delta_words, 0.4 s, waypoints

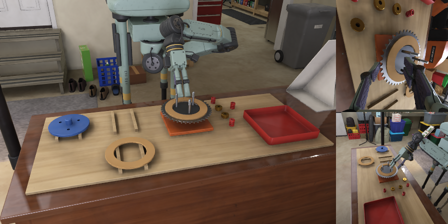R 49 431 881, 14 82 -55, 19 -57 -80, 57. Base. Camera 520, 0 50 87, 100 -1 0

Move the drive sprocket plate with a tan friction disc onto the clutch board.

R right 2 up 7 near 10 tipaway 2 tipleft 1 close 1 B500500500
